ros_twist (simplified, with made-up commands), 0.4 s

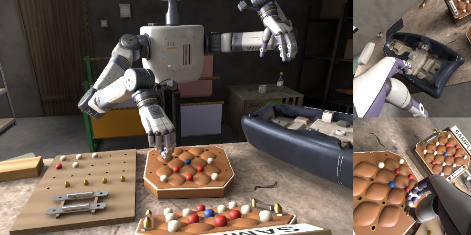R 645 -274 82, 0 0 -100, 99 17 0, 12, tips 15 32 124, 24 59 126, 6 59 126, -10 41 61, -21 40 55. L 541 189 311, 0 0 -100, -100 0 0, 96, tips 15 12 123, 21 -106 124, 4 -106 125, -13 -107 122, -28 -104 102. Base. Camera 1253 -477 436, -86 35 -36, 38 92 -2

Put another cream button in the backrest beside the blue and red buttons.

right_twist: {linear: {x: -0.001, y: 0.000, z: -0.042}, angular: {x: 0.00, y: 0.00, z: 0.00}}
right_gripper: {position: 0.000}
right_thumb: {thumb_x: 0.000, thumb_y: 0.000, thumb_z: 0.000}
right_index: {index_x: 0.000, index_y: 0.000, index_z: 0.000}
right_middle: {middle_x: 0.000, middle_y: 0.000, middle_z: 0.000}
right_ring: {ring_x: 0.000, ring_y: 0.000, ring_z: 0.000}
right_little: {little_x: 0.000, little_y: 0.000, little_z: 0.000}
left_twist: {linear: {x: 0.000, y: 0.000, z: 0.000}, angular: {x: 0.00, y: 0.00, z: 0.00}}
left_gripper: {position: 0.096}
left_thumb: {thumb_x: 0.000, thumb_y: 0.000, thumb_z: 0.000}
left_index: {index_x: 0.000, index_y: 0.000, index_z: 0.000}
left_middle: {middle_x: 0.000, middle_y: 0.000, middle_z: 0.000}
left_ring: {ring_x: 0.000, ring_y: 0.000, ring_z: 0.000}
left_little: {little_x: 0.000, little_y: 0.000, little_z: 0.000}
cmd_vel: {linear: {x: 0.000, y: 0.000}, angular: {z: 0.000}}
